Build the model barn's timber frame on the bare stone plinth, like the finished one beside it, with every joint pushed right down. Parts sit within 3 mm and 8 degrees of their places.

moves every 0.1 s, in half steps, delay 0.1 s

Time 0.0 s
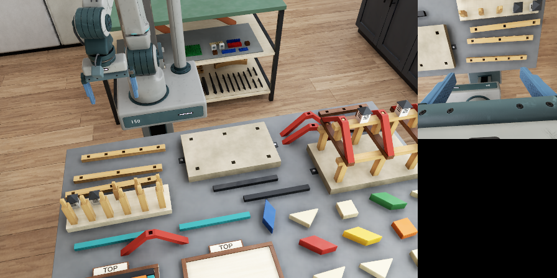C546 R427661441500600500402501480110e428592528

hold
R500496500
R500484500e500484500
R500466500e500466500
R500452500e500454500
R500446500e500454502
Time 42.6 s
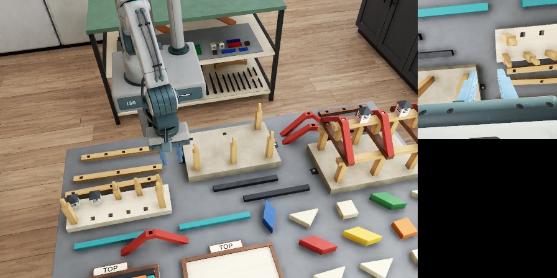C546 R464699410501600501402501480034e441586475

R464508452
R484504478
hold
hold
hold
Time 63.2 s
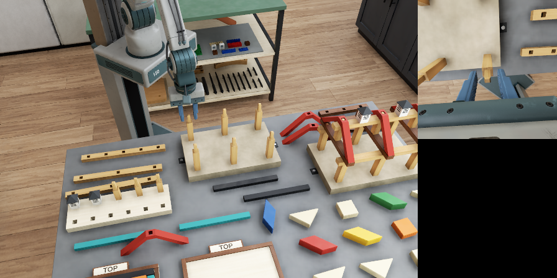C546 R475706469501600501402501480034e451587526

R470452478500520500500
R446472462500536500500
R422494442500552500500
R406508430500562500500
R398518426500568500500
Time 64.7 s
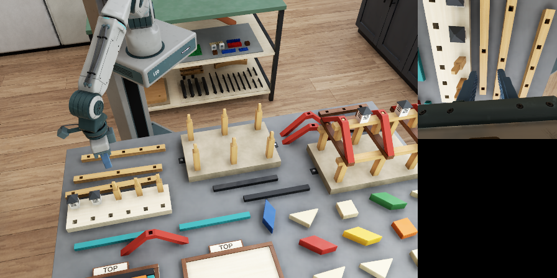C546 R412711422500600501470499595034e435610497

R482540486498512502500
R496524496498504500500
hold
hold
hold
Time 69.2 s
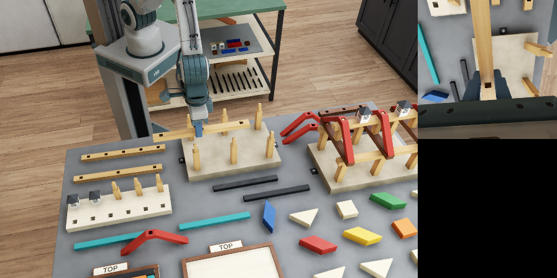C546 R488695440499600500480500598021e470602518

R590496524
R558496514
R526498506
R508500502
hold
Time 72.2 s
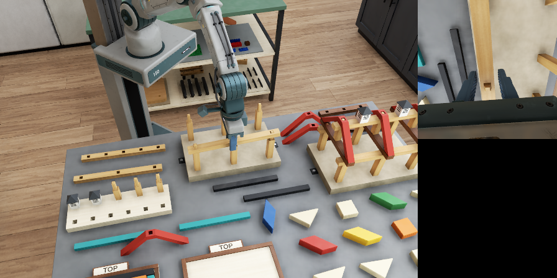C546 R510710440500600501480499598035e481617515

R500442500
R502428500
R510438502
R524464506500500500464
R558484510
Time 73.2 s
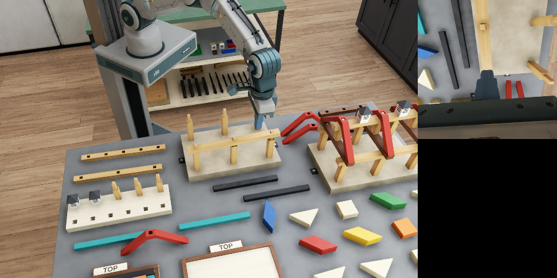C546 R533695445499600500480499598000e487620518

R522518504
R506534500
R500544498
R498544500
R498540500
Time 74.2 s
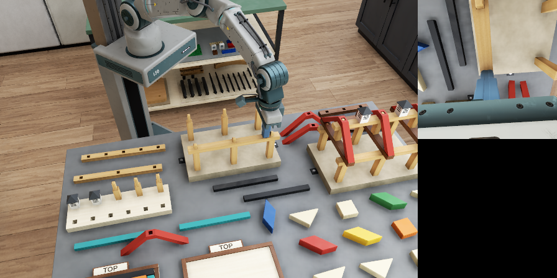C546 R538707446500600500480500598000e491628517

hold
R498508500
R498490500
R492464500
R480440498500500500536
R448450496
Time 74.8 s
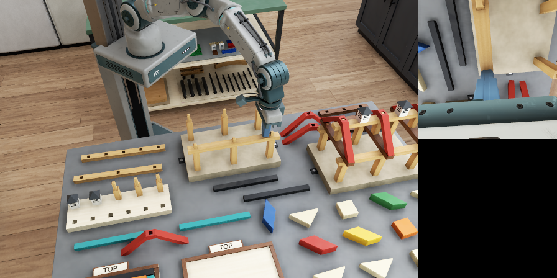C546 R537705446499600501480499598000e490627517

R416474492
R386490490
R370494488500502500500
R362498488
R362500488
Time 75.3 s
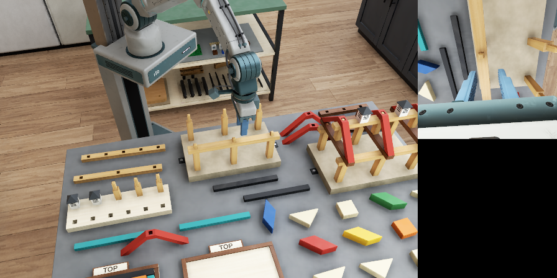C546 R515697444500600500480500598036e481611520

R362500488
R362500488
R364502488
R364508488500502500500
R368524488
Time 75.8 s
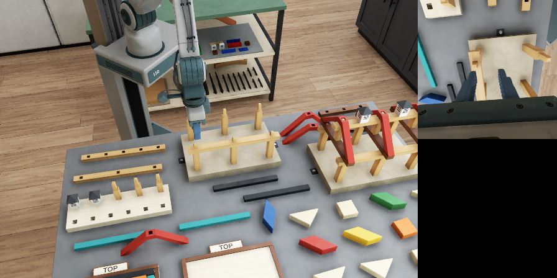C546 R479698441500600500481500598036e466600518

R370540490
R374550490
R374552490500502502500
R374552490
R374552490
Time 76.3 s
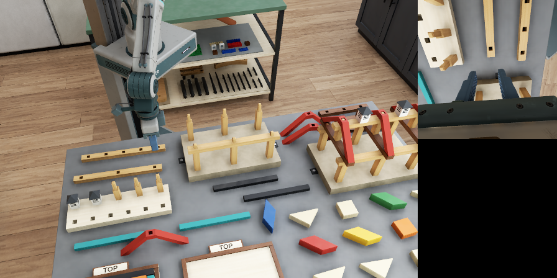C546 R446707437500600500482500598036e453600510

R378548490
R386544490
R414534492
R446522496
R476510498
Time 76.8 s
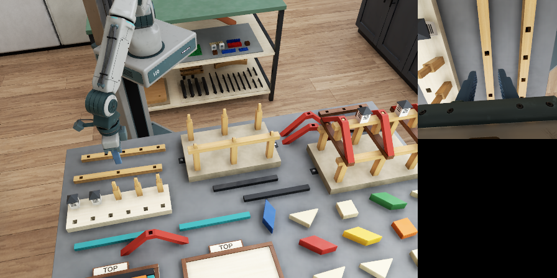C546 R417719435500600500483500598036e439606500

R492502500500502500500
R500500500
hold
R502502500
R500512500
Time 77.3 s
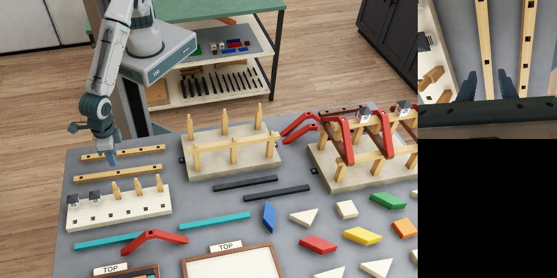C546 R413721434500600500483500599036e437607499

R500528498
R498552498
R498570498
R498572500
R500560500
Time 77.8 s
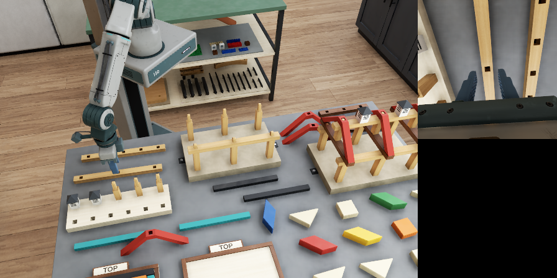C546 R413732434500600500483500599036e437613495

R500542500
R500528500
hold
R500504502
hold
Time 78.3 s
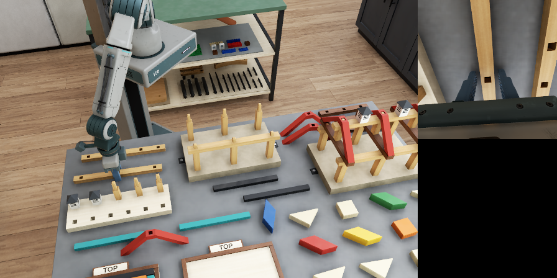C546 R413741434500600500483500599036e436619491

R500500500500500500464
hold
hold
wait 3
R500484500
R500464500
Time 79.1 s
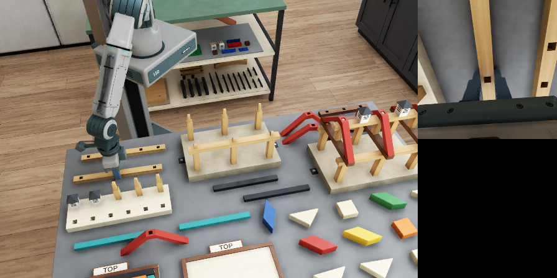C546 R413741434500600500483500599021e436619491

R502434502
R510416504
R532416512
R560432522
R588444532
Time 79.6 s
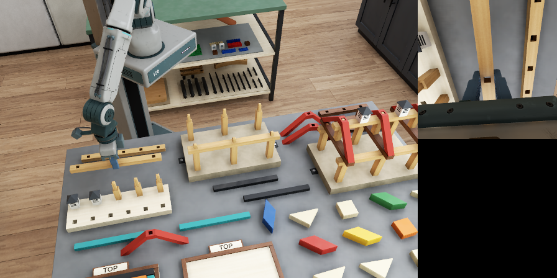C546 R416725435500600500483500599021e438609498

R604446538
R610448540500498500500
R610448540
R610448540
R612448542
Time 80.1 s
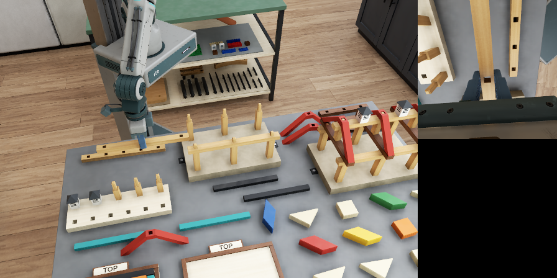C546 R441711445500600500482500598021e452597512

R612450542500498500500
R612452542
R614460540502498500500
R616468542
R618480544500498500500
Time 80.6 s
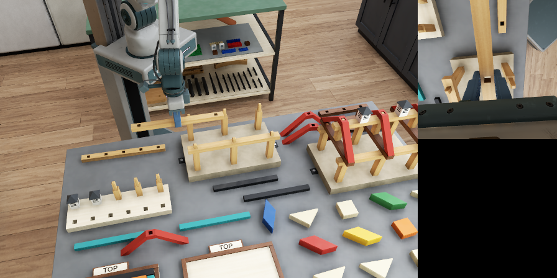C546 R470698456499600500481500598021e462590528

R620486544
R614488542
R604490538
R578492528500498498500
R550494518
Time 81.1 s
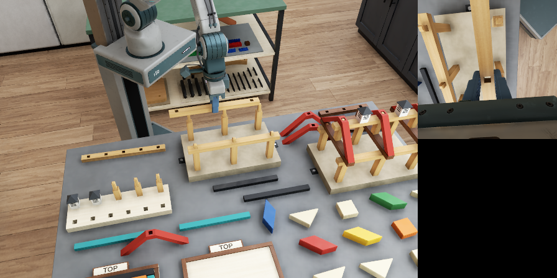C546 R499694467499600500481500598021e473591537

R522496508
hold
hold
hold
hold
R498508520
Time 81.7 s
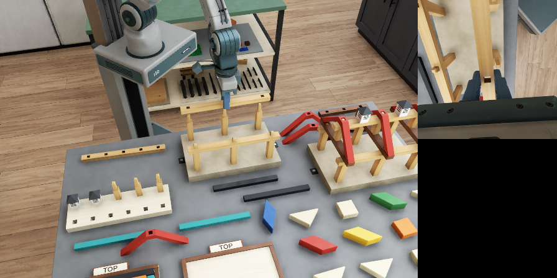C546 R506694469500600500480500598021e475592539

R496518538
R496526536
R498530518
R498534504
R498534500
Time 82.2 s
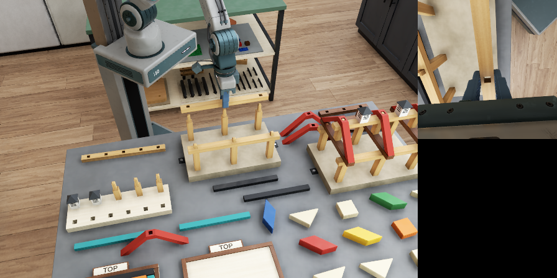C546 R505699475500600500480500598021e475591541

R498532500
R500532500
R500532500
R500534500
R500534502
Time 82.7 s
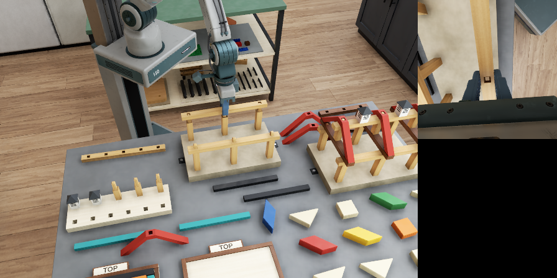C546 R505707475500600500480500598022e478594538

R500532502
R500530502
hold
hold
R500508500
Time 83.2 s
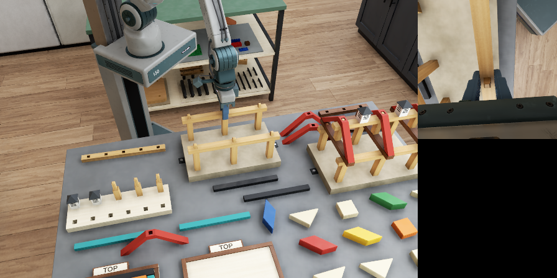C546 R505711475500600500480500598022e479596537

R500502500502500500514
hold
R500500498500500500500
hold
R500494498
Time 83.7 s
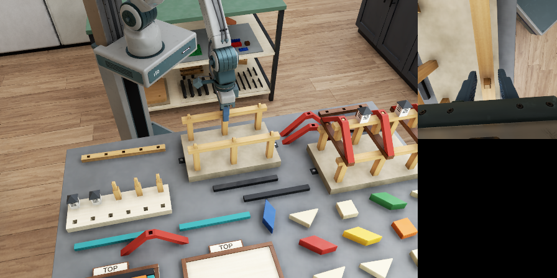C546 R505712475500600501480499598036e479596536

R500482500
R500466500
R498446502500498500500
R492438502500494500500
R476446508500482500500
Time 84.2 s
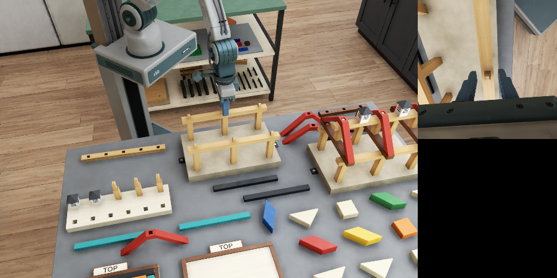C546 R505703475500600500479500598036e477593539

R454466514500468500500
R432482520500452500500
R416492524502438500500
R408496526502432500500
R406496526500432502500
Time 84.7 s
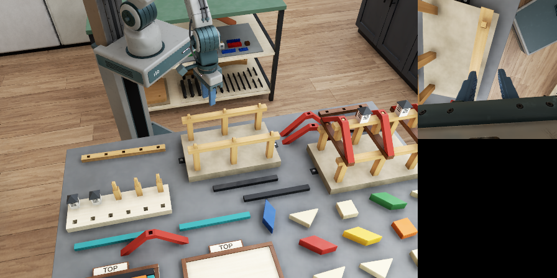C546 R490697480500600501443500582036e465584542

R408496526500434502500
R416496526500438500500
R436498518500452500500
R460498512500470500500
R482500506502486502500
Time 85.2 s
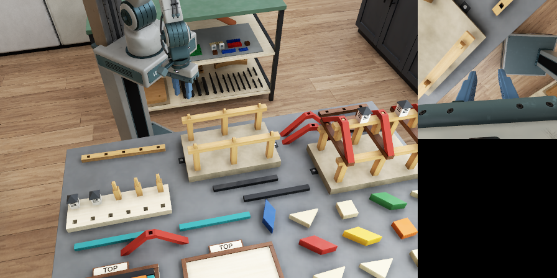C546 R469696485501600500410501544036e449577545

hold
hold
hold
B500500501
B500500510
B500500526
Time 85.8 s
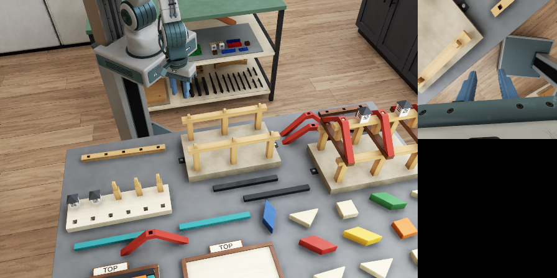C546 R468696486500600501409499540036e448576545

R502498500 B500500546
R502498502 B500500561
R502500502 B500500568
R500500502500498500500 B500500569
B500500563
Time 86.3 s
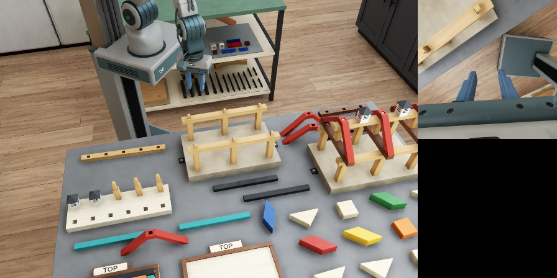C546 R483696496500600501403499526036e453576552

R500500500 B500500552
B500500535
R500500498 B500500516
B506500509
R498500498500502498500 B516500517
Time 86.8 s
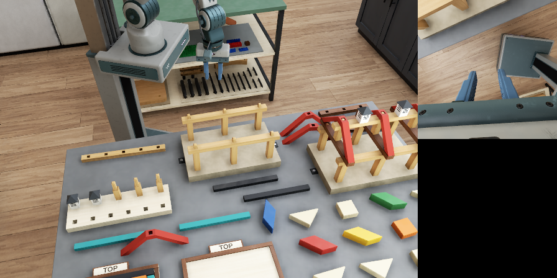C546 R496696509499600500400499509036e458576559

B530501534
R506502500500500500500 B542502551
B552503562
R504500502 B560504570
B564504574
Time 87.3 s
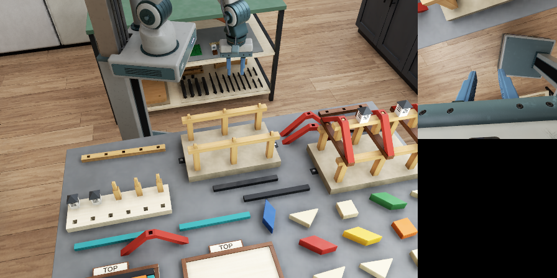C546 R516696515500600501400500499036e476576562

B566505576
B565505575
B561504571
B554503561
B545503551
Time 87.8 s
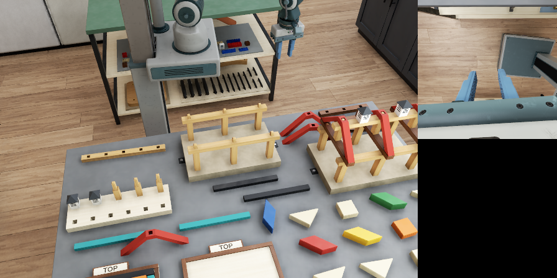C546 R568696543500600501405500470036e512576575

B534502540
B521501524
R496500498
R496500494
hold
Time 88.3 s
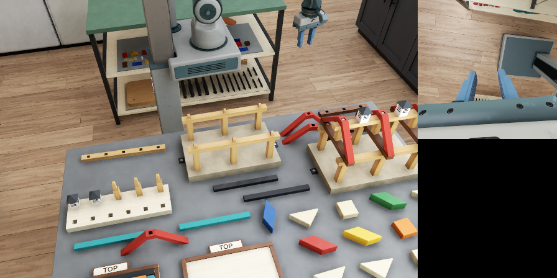C546 R587696560500600500409500458036e528576584

hold
R502500502
hold
hold
hold
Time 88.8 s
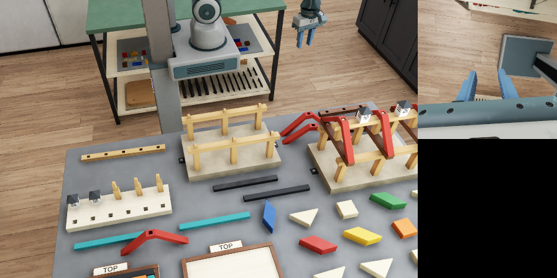C546 R586696559500600500409500459036e528576583

R508506488500492500500 B500500500
R518512474500480500500
R538526452500462500500
R552536432500446500500
R560542418500436500500
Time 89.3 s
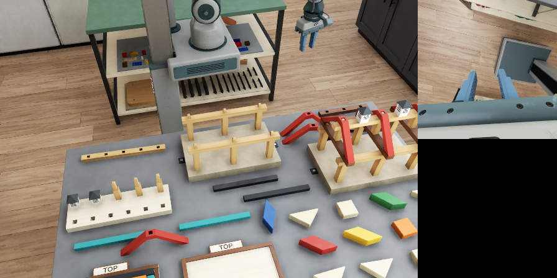C546 R590698554500600500416500446036e533579581

R564542412500434500500
R566544412500432500500
R566544412500430498500
R566544412500430498500
R564544412500432498500
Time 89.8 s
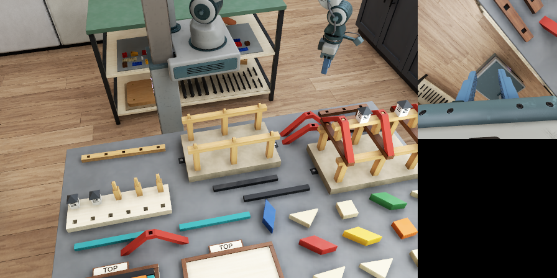C546 R606709532500600501460501408036e549592564

R564544416498434498500
R558540422498440498500
R544528442498454500500
R528518464500470500500
R514508484500484498500
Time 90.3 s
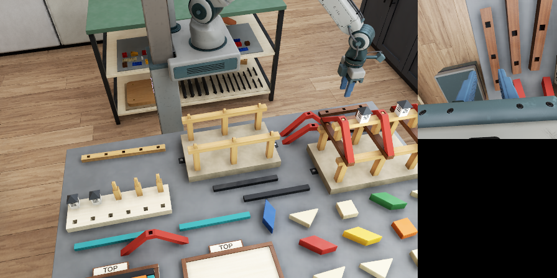C546 R621720512500600501513501401036e559610547

R504502494
hold
hold
hold
hold
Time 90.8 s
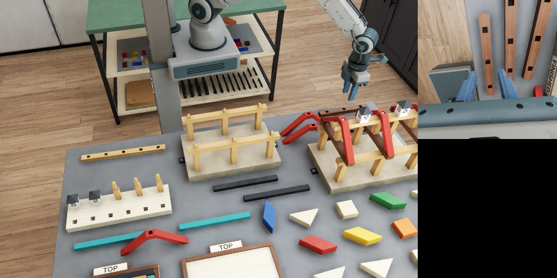C546 R623721510501600501520501402036e560613545

R500512500
R502528500
R502554500
R502570500
R502572500
R502562500
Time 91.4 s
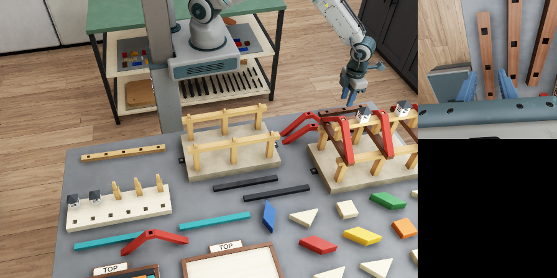C546 R624730510501600501520501402036e562618543

R500544502
R500528502
R500512500
hold
hold
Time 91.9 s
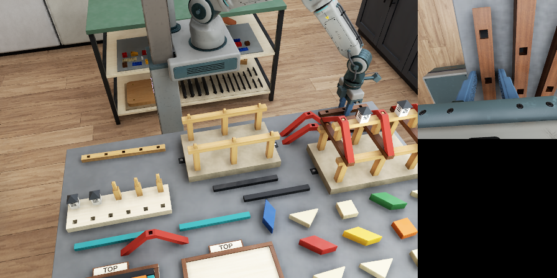C546 R624741510501600501520501402036e565625542

R500500500500500500464
hold
hold
hold
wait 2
R500484500
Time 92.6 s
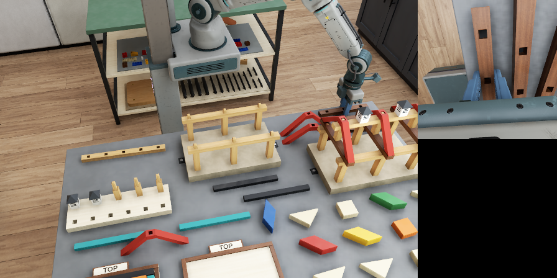C546 R624741510501600501520501402021e565625542

R498462500
R496432498500502500500
R490412496500504500500
R466412484500514500500
R438422472500524500500
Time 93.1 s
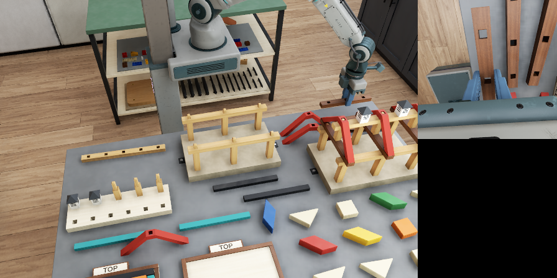C546 R622726509501600501518500402021e562617544

R412432462500534502500
R402434456500538502500
R396436454500540502500
R394436454502540500500
R394436454502542500500
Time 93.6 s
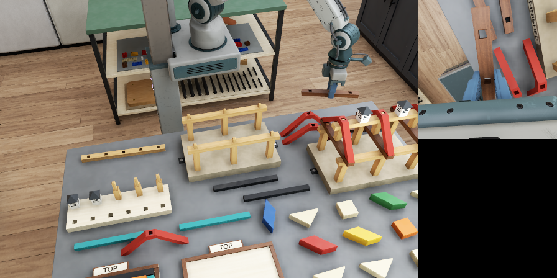C546 R599709498501600500486500401021e547599545

R396434454500542500500
R398434454500540502500
R396438452500540502500
R392448450500542502500
R386462450500544500500
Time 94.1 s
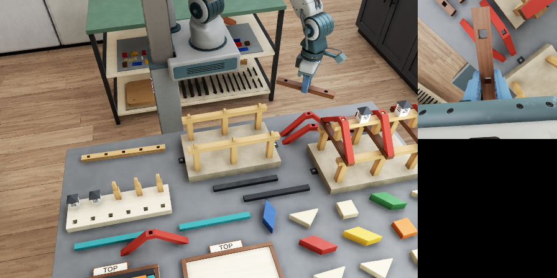C546 R572693486501600500451501413021e531587546

R384484448500546500500
R382502448500546500500
R382512446500546502500
R380514448500546502500
R380514448500546500500
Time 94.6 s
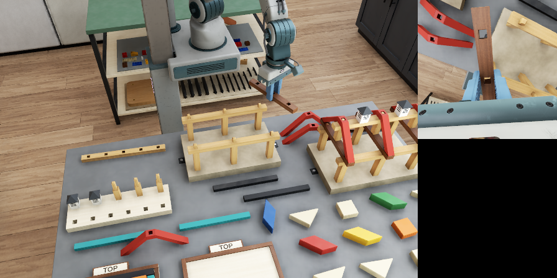C546 R542691472500600500420500440021e521584543

R382514448500546500500
R386514448500544500500
R396514454498540500500
R422510466498530500500
R450504478500520502500
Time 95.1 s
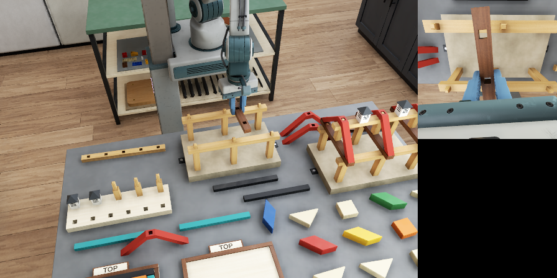C546 R513695459501600500403501474021e515587534

R478502490500510502500
hold
hold
R500498502
R500502500
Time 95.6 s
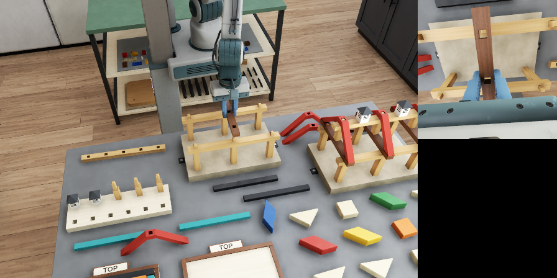C546 R509695458500600500402500480021e513588531

R500514500
R502528498
R502538498
R502540498
R500538500
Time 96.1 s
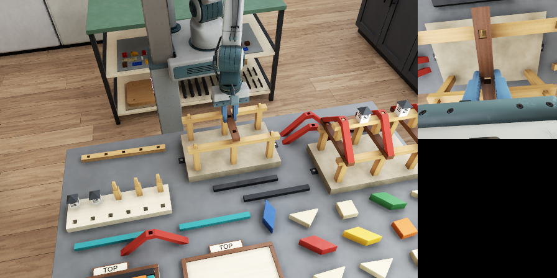C546 R509701457500600500402500480021e514590529

R500536502
R500530502
R500528502
R500520500
hold
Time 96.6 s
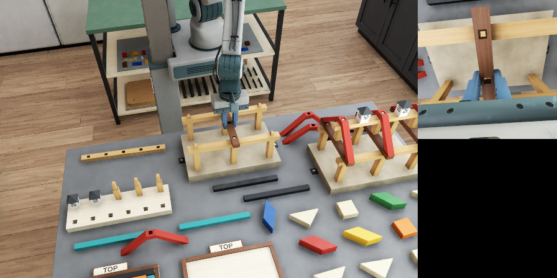C546 R509707457501600499402500480021e515593525

hold
R500508502
R500502500502500500514
R500500500
hold
hold
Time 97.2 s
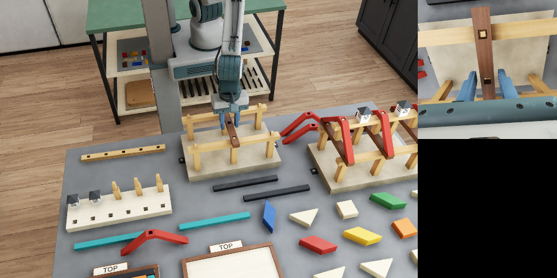C546 R509707457501600500402501480035e515594525

R500496502
R500482500
R502466500
R504448500
R514440504500496500500
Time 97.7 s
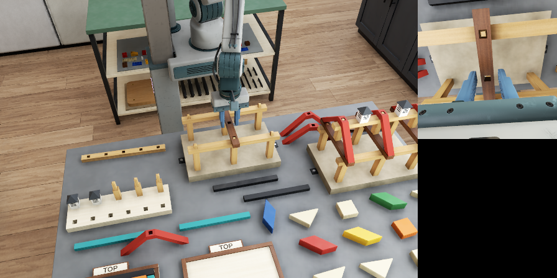C546 R509704457501600500402501480035e514592527

R542448510500486500500
R576466516500474500500
R608482522500464500500
R626488524500458500500
R632490528500456500500
